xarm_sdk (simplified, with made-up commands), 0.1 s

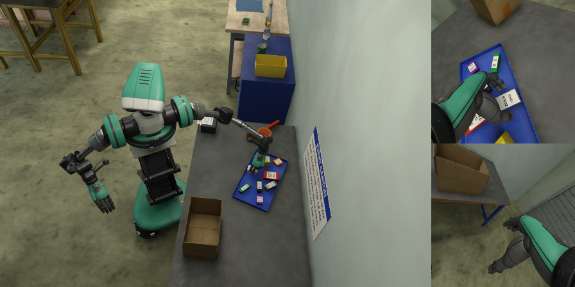R 380 -350 1079, 0 0 -100, 97 26 0, 96, tips 15 -10 123, 21 104 124, 4 104 126, -12 105 122, -28 103 103. L 365 556 860, -32 6 -95, -70 66 27, 55, tips 15 -12 124, 23 -82 125, 6 -82 125, -10 -40 66, -21 -39 59. Base. Camera 1302 -220 2457, -58 30 -76, 43 90 3
right.set_servo_cartesian([379.5, -349.7, 1078.9, -179.9, 0.0, 105.2])
right.set_gripper_position(850)
right.move_thumb(15.0, -10.3, 123.3)
right.move_index(21.2, 103.8, 124.4)
right.move_middle(3.9, 104.5, 125.6)
right.move_ring(-12.3, 104.9, 122.1)
right.move_little(-28.1, 103.3, 102.9)
left.set_servo_cartesian([364.5, 556.0, 859.7, 163.9, -9.8, -130.9])
left.set_gripper_position(485)
left.move_thumb(14.9, -11.8, 124.2)
left.move_index(23.4, -81.6, 125.3)
left.move_middle(5.9, -81.6, 125.0)
left.move_ring(-9.7, -40.1, 65.6)
left.move_little(-21.1, -39.0, 59.5)
base.move(0.0, 0.0, 0.0)

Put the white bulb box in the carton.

right.set_servo_cartesian([379.4, -349.9, 1078.9, -179.9, -0.1, 105.2])
right.set_gripper_position(849)
right.move_thumb(14.9, -10.4, 123.3)
right.move_index(21.3, 104.4, 124.5)
right.move_ring(-12.3, 105.0, 122.0)
right.move_little(-28.1, 103.4, 102.9)
left.set_servo_cartesian([365.0, 557.2, 858.8, 164.1, -9.8, -132.2])
left.set_gripper_position(488)
left.move_thumb(15.0, -11.4, 124.1)
left.move_index(23.4, -81.9, 125.2)
left.move_middle(5.9, -81.2, 125.0)
left.move_ring(-9.9, -40.9, 66.0)
left.move_little(-21.0, -39.1, 59.2)
base.move(0.1, 0.0, 0.0)
